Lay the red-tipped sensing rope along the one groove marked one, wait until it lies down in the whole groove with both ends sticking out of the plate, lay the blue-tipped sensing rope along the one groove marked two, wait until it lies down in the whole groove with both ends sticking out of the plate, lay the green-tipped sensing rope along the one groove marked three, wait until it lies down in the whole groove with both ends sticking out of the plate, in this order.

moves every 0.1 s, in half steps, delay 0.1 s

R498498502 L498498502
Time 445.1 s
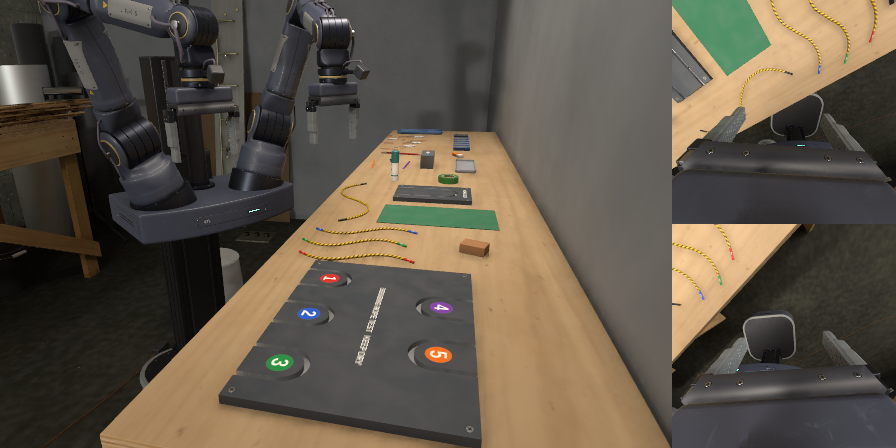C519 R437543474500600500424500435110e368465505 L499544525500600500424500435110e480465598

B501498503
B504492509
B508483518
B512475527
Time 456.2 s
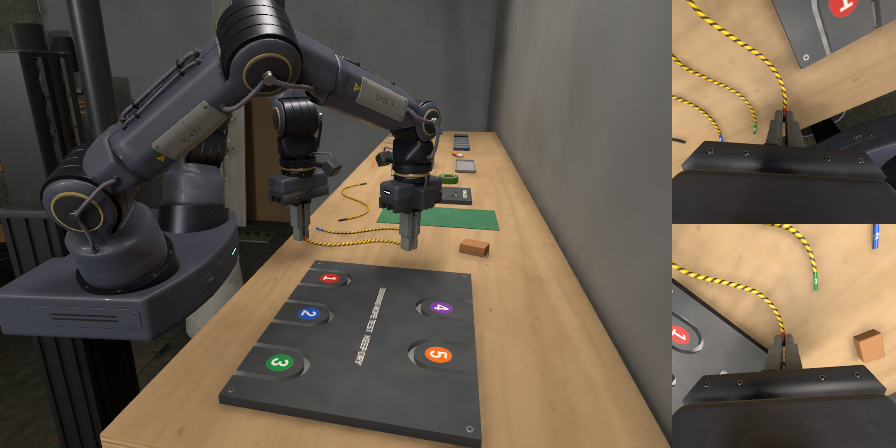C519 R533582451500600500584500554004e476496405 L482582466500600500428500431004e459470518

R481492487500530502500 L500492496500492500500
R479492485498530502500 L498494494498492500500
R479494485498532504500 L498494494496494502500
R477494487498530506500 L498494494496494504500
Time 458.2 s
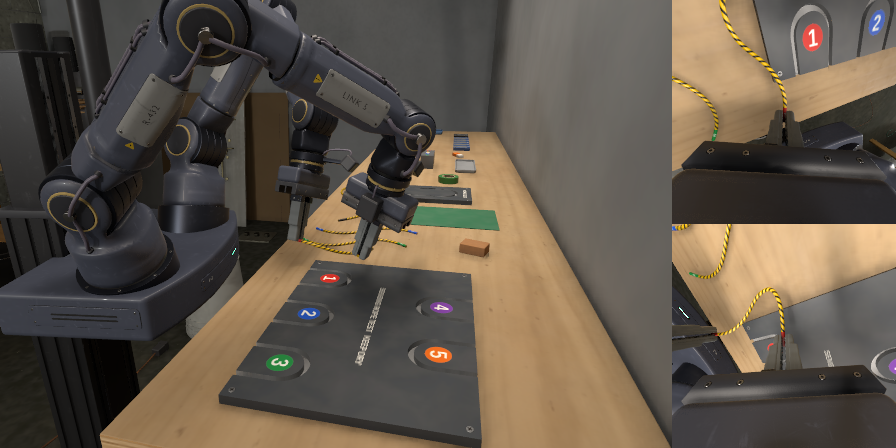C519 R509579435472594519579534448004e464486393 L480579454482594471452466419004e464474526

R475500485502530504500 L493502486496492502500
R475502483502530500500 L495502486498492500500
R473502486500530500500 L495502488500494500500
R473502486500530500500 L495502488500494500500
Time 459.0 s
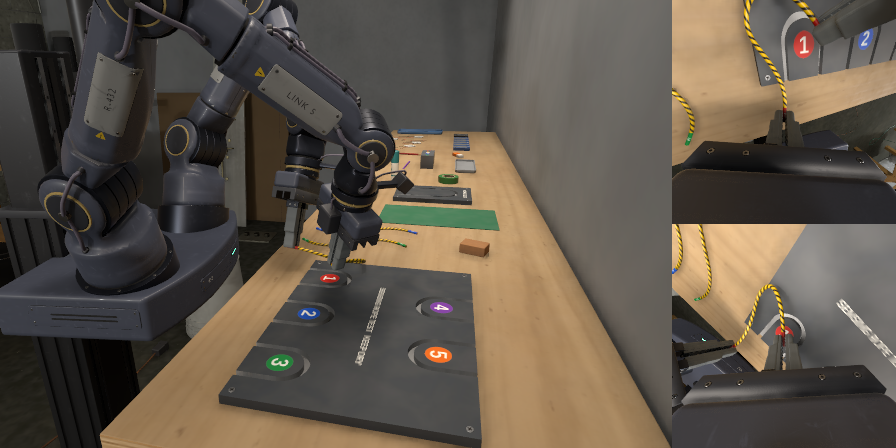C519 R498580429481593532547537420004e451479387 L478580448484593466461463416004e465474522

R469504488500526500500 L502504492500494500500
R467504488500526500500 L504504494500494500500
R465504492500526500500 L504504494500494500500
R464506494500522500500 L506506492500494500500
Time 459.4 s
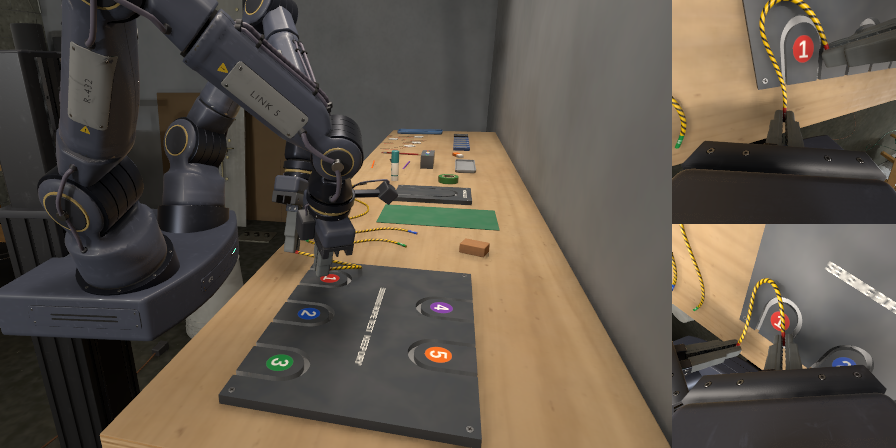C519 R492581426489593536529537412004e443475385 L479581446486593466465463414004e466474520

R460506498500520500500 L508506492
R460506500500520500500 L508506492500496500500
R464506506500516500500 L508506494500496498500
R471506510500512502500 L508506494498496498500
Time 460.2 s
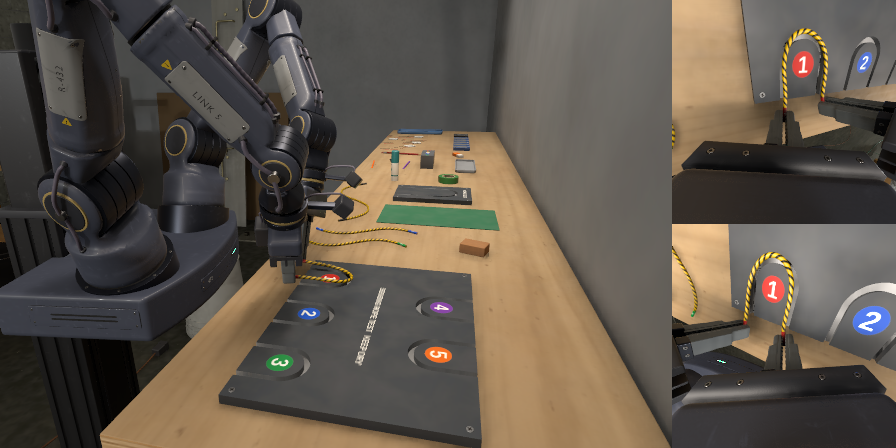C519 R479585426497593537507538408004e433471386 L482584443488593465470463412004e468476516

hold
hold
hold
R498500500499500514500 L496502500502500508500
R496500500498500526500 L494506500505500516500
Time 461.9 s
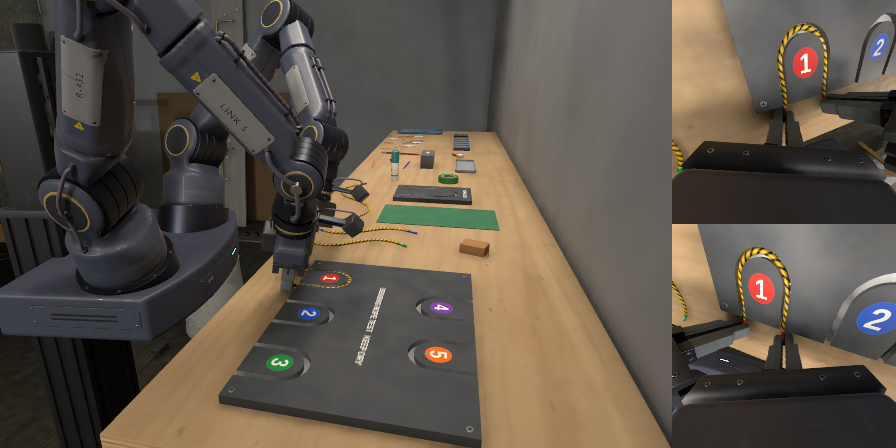C519 R478588426485592537496537407004e441474386 L482589443478593470455463419004e474481515

R498498506500520498500
R498498502500508500500
hold
hold
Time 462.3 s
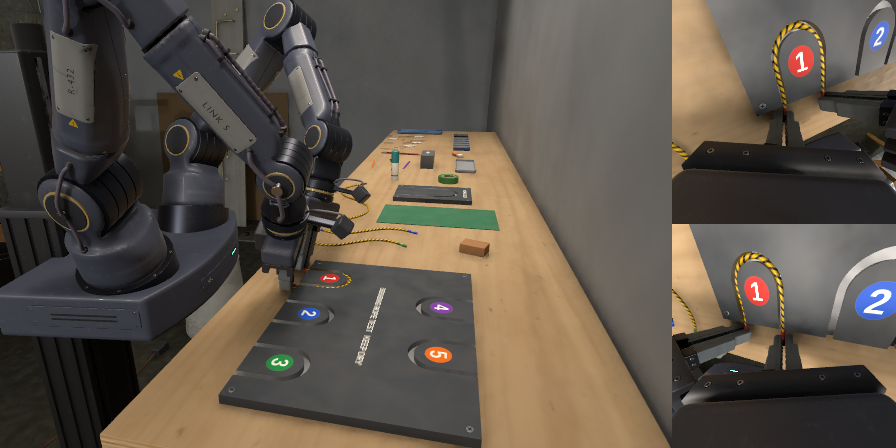C519 R478588427493592538484537408004e438472386 L482588443477593471450463422004e475482515

R500500502500500500510 L498498502500500500510
R500500502500500500509 L498498502500500500509
hold
hold
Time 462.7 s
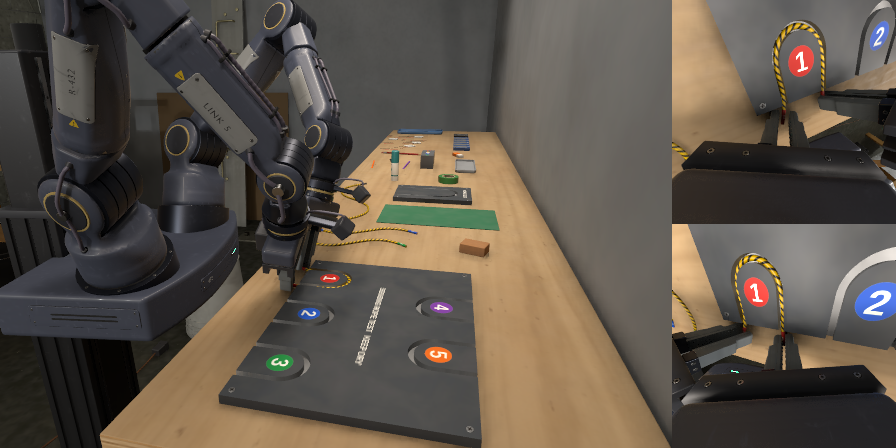C519 R479588427492592539484537409004e438473386 L482588443476593471450463422014e475482516

hold
hold
L498500500
hold
hold
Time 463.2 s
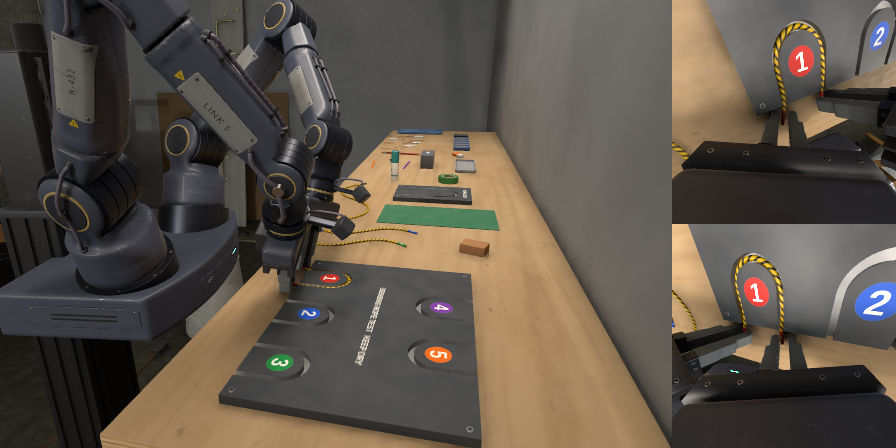C519 R479588427492592539484537409013e438473386 L482588443476593471450463421013e475482516

hold
R496498502 L496500502
R486496505 L488498509
R476490507 L479494517500500500515
R478474507 L481478521
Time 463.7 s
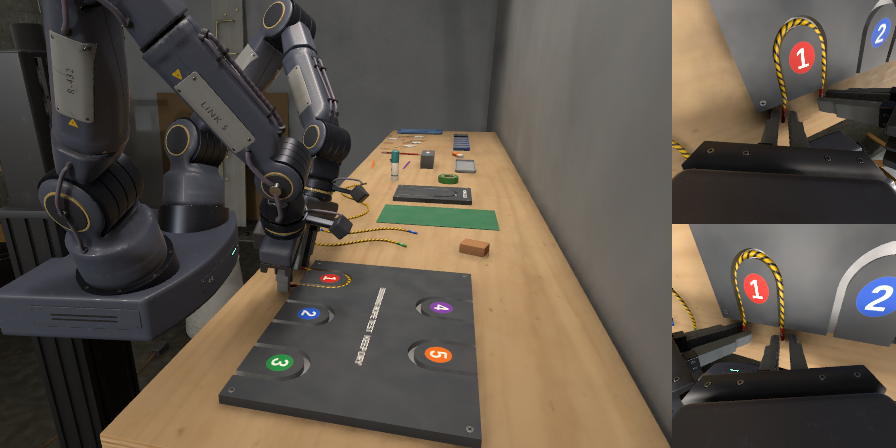C519 R477588428492592539484537409013e438472386 L481588445476593471450463421013e475482516

R494462504500500498500 L489464523500502498500
R526468500502506494500 L508462530504506494500
R558482497503512488500 L522466537510508491500
R574496494505514486500 L528468536511508489500
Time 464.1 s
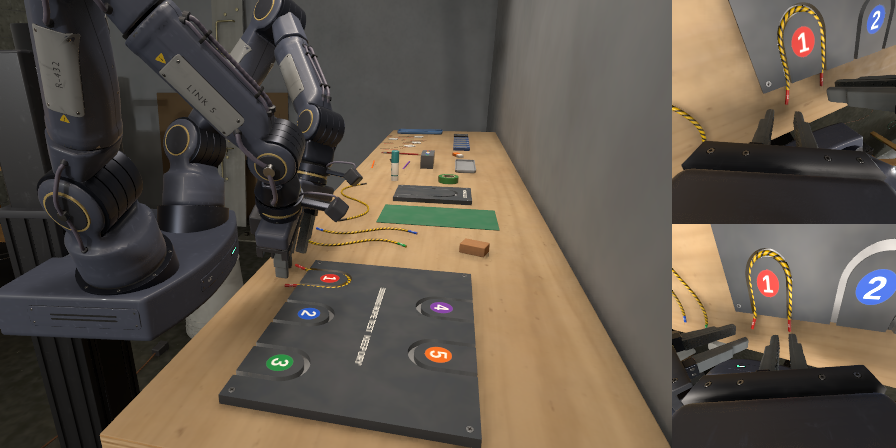C519 R479582428497592539482538409013e431470387 L481582450479594474447466422028e470477521

R574502494505512486500 L524472533509508489500
R560506496503510488500 L520476527507508490500
R540508498501508490500 L517480525508506492500
R520512499 L513484521506504494500
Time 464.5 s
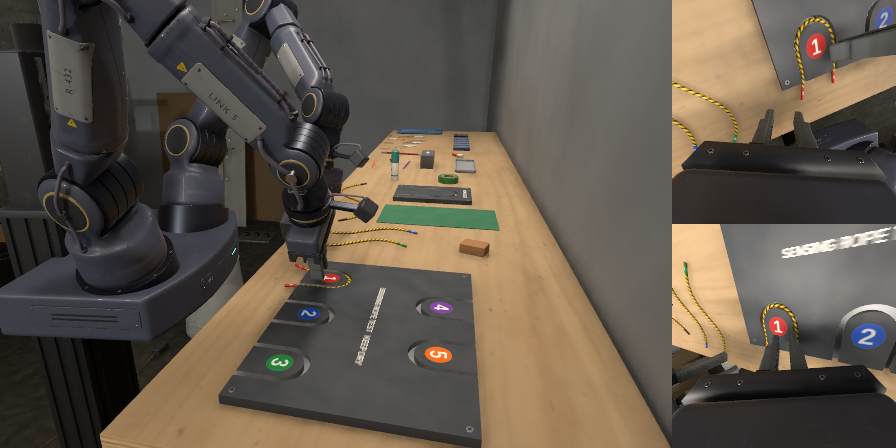C519 R494583427508590542479543412013e437472386 L486576457484597481441475423028e465474524

R506516500 L509488516504504496500
R500514500 L507492510504502496500
R498510500 L502494506
R496504502 L500496504
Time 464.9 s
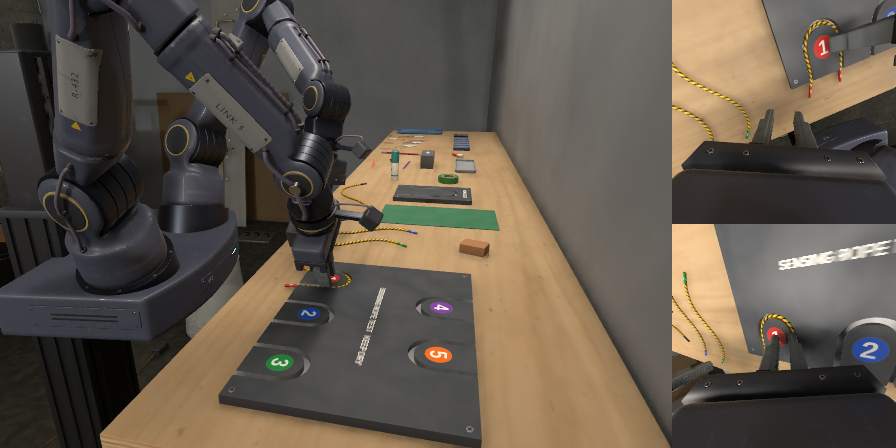C519 R496585427510590542478543413013e440474385 L488574459487598484439479424028e463472525

R498500502
R498486502
R498470500500498500515
R496460494492492500500
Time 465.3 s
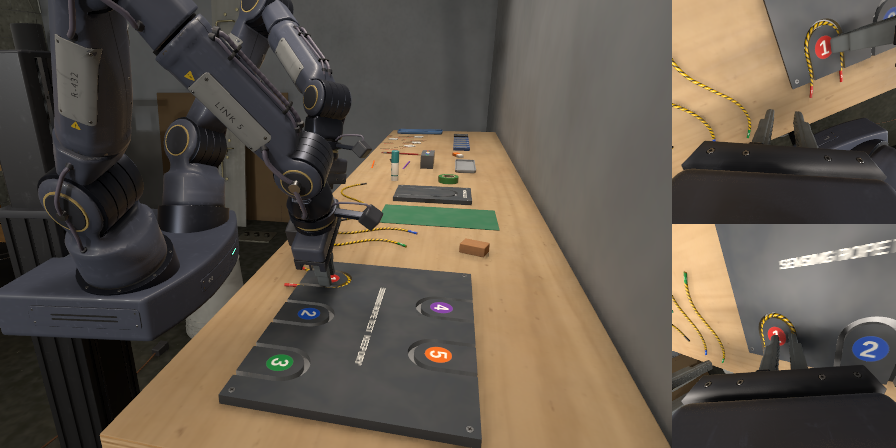C519 R495584427510590542478543412013e440474385 L489574460487598485439480424028e463472525

R495460490482484503500
R495462488478482503500
R495468486478482503500
R493478486480482503500
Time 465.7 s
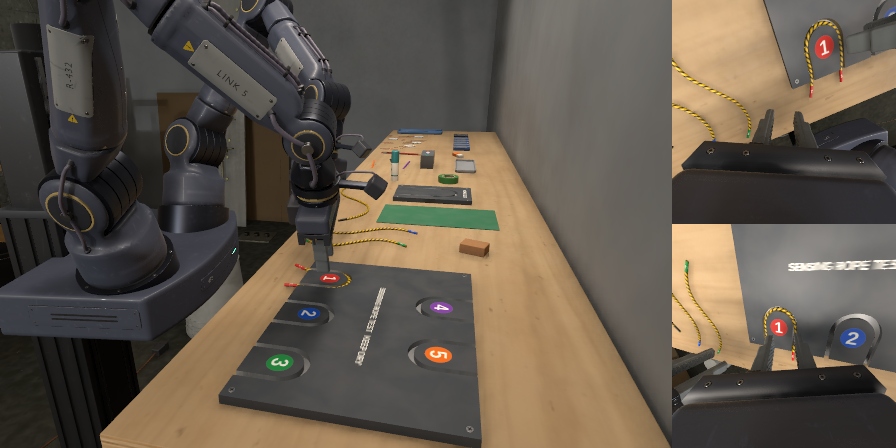C519 R495576424505595532488532406028e435470389 L488574460487598485439480424028e463472525

R495486490482484503500
R498492494
R498498498496498500500
hold
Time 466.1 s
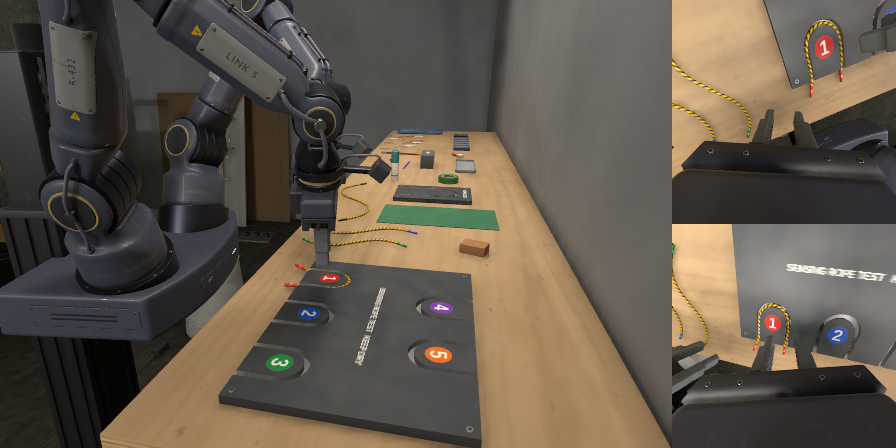C519 R494574422501598522496522403028e434469391 L488574460487598484439480424028e463472525

hold
R500496502500488500500 L498498502500502498500
R500496504498476500500 L498496504502502498500
R503496510496470500500 L498496506
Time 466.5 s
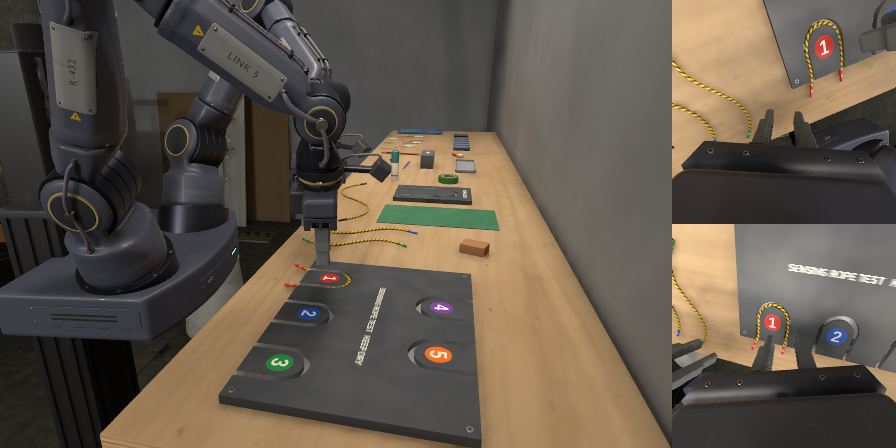C519 R494574422500598522499522402028e434469391 L488574460488598485438480424028e462472525

R507498516496466498500 L499496510502500498500
R511498519498462498500 L499498516502502498500
R513498523498462500500 L497498520502502498500
R518498529496464500500 L497500522
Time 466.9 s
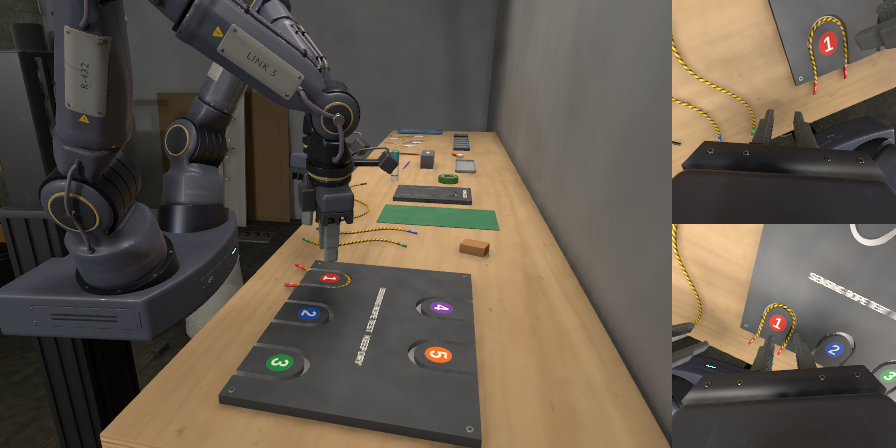C519 R496573426495598519527519406028e438470392 L489573462489598486437482424028e461472526

R522498535496462498500 L500500526502500498500
R522500537498462498500 L500500528504502498500
R524500539498462498500 L498500530504502498500
R529502544496464496500 L500500532
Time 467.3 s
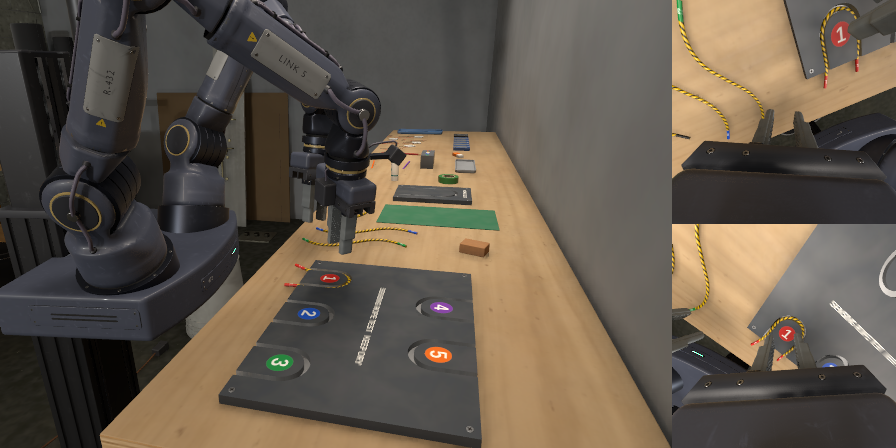C519 R501573433491599514552517416028e446473395 L488573468490599488436485425028e459471528

R531502546496464496500 L500502534502502498500
R533502548498464498500 L498504536502502498500
R533504550498462498500e549528521 L498504538504500498500
R533504552498464496500 L498504538504500498500
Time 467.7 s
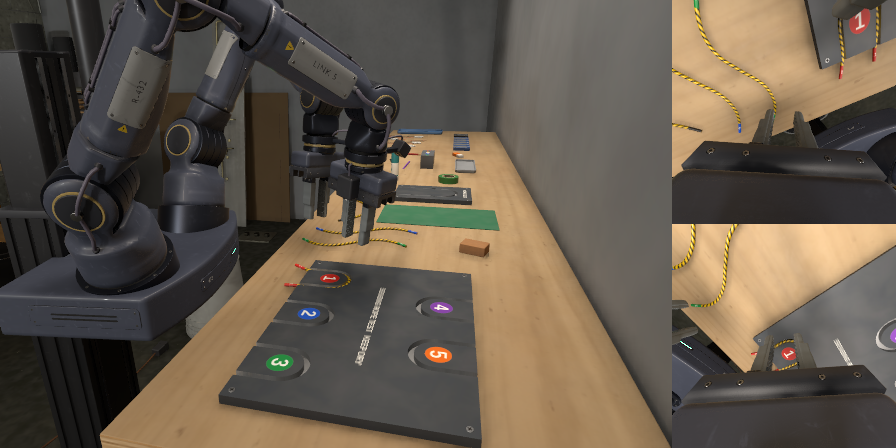C519 R508574442490599510571514431028e456477400 L489574474491599490435486425028e457470532

R535504552498464496500 L500504538502502498500
R537504554500462496500 L500504538502502498500
R537506556500462496500 L500504536502502498500
R535506554498464496500 L498506534502500498500
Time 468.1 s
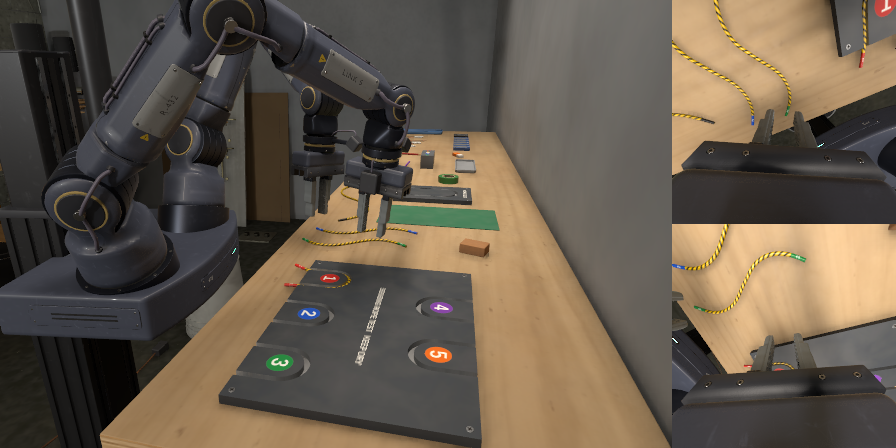C519 R517575455490599505589512457028e466483406 L489575483493599492434489425028e454469535

R535506554498464496500 L498506534504500498500
R535506554500464496500 L498506534504502498500
R537506554500462496500 L498506532
R535508552500462496500 L500506530502502498500
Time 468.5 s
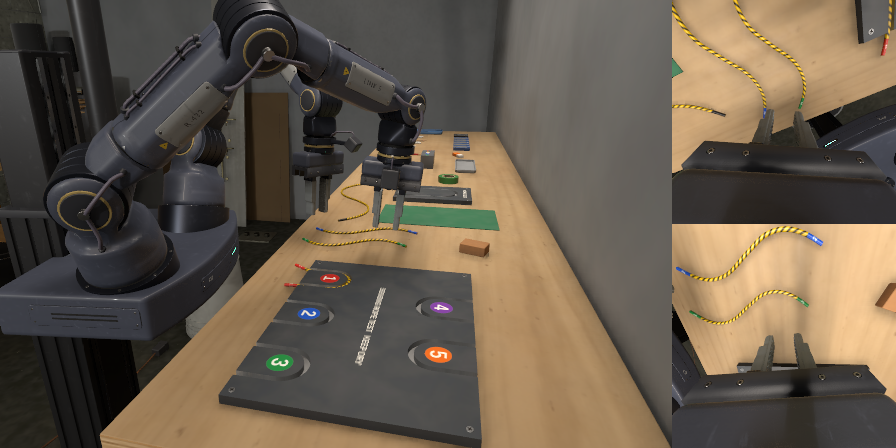C519 R524577466491600502598509482028e474490416 L489577491494600494433491426028e451468538

R535508550500464496500 L500508528
R533506548502464496500 L497508524504500496500
R531506546502462496500 L499506522
R529508542500464496500 L499506518502502498500
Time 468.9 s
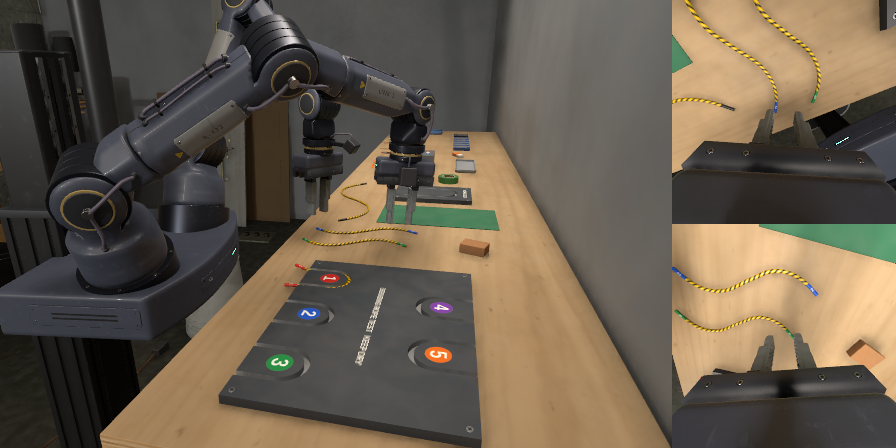C519 R532578477493600500599507510028e480499426 L489579497496600495433494426028e449468540

R526508541500462494500 L499508514502502498500
R524506537502464494500 L499506510504502498500
R522506533502462496500 L498506506
R520506527502462496500 L498506502502502498500
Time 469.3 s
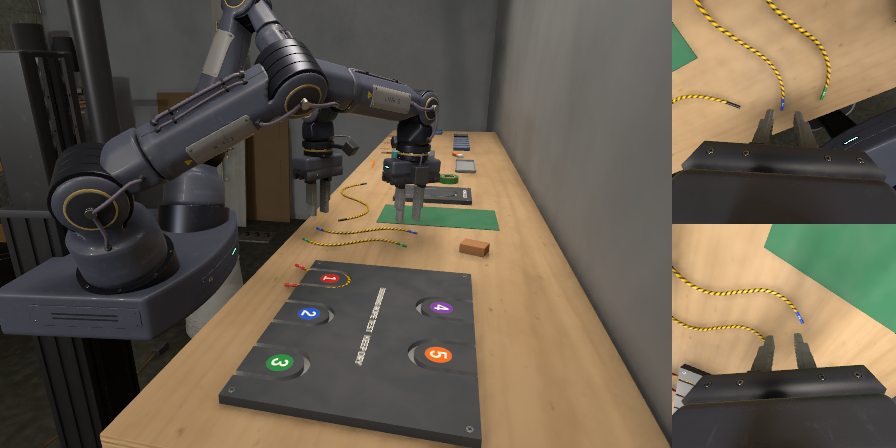C519 R537580485496600498594504534028e483506435 L489580499497600497432496427028e449468541

R517506523502464496500 L498506500502502498500
R511504519502464496500 L496504498502500498500
R507504514504464498500 L498504498502500498500
R504504508504466498500 L498504498504502496500
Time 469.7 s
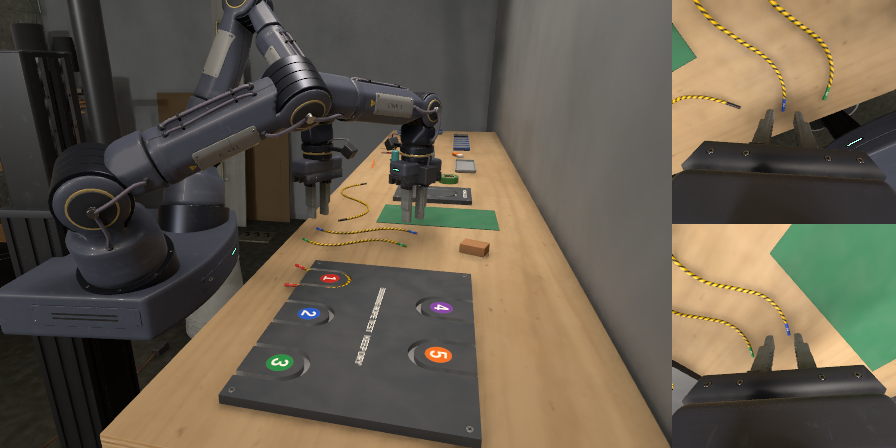C519 R541582491498600499581502559028e484511440 L489582500498600498431498427028e450468540

R502504504502474498500
R500500502500486498500 L498500498
R498498500
hold
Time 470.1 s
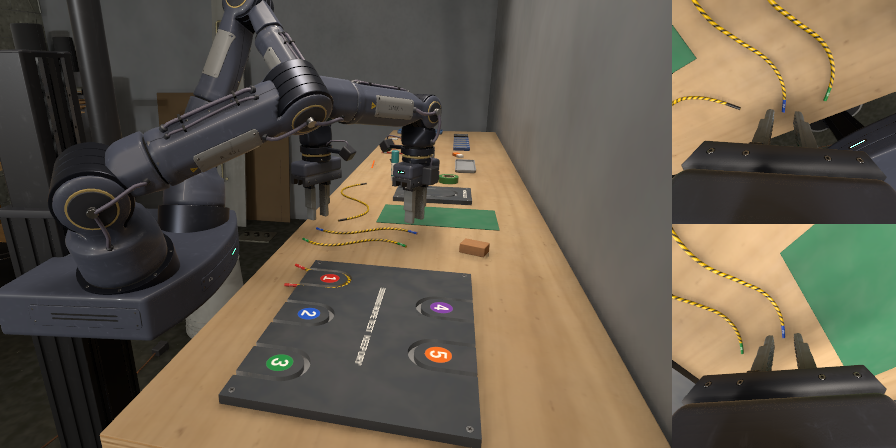C519 R542582492500600500568500573028e484513441 L489582500500600500431500428028e450468539

hold
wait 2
R498498496
L498498498
hold
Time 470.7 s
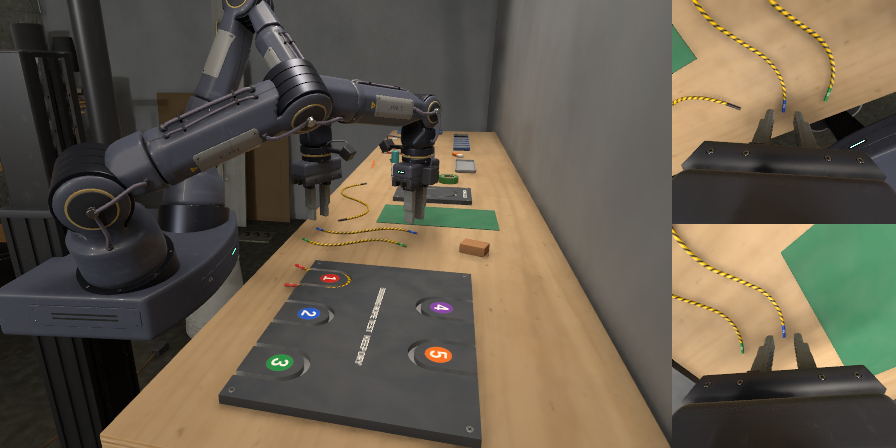C519 R542582492500600500568500573028e484513441 L489582500500600500431500428028e450468539

hold
R498508498 L498510498
R498520498 L498520496500502500500
R498526498 L500524496
R498524498 L500524498
